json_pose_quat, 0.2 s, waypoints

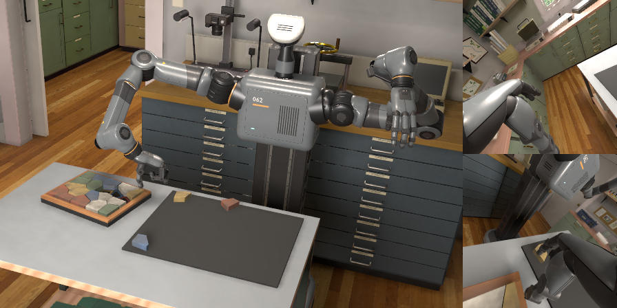R 395 -344 72, -2 6 -100, -54 84 6, 46, tips 17 4 124, 27 89 125, 6 44 74, -13 40 66. L 371 401 384, 0 0 -100, -96 -29 0, 96, tips 17 13 122, 29 -106 123, 6 -107 125, -18 -107 121. Base. Camera 1947 373 990, -87 -25 -42, -30 95 6
{"right": {"position": [0.395, -0.344, 0.072], "rotation": [0.000, 0.279, -0.960, -0.032], "gripper": 0.046, "thumb": [0.017, 0.004, 0.124], "index": [0.027, 0.089, 0.125], "middle": [0.006, 0.044, 0.074], "ring": [-0.013, 0.040, 0.066]}, "left": {"position": [0.371, 0.401, 0.384], "rotation": [0.001, 0.803, -0.595, 0.000], "gripper": 0.096, "thumb": [0.017, 0.013, 0.122], "index": [0.029, -0.106, 0.123], "middle": [0.006, -0.107, 0.125], "ring": [-0.018, -0.107, 0.121]}, "base": [0.000, 0.000, 0.000]}

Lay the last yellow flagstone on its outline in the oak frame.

{"right": {"position": [0.364, -0.280, 0.072], "rotation": [0.000, 0.019, -1.000, -0.015], "index": [0.028, 0.089, 0.125], "middle": [0.006, 0.044, 0.073]}, "left": {"position": [0.370, 0.401, 0.384]}, "base": [0.000, 0.000, -0.001]}
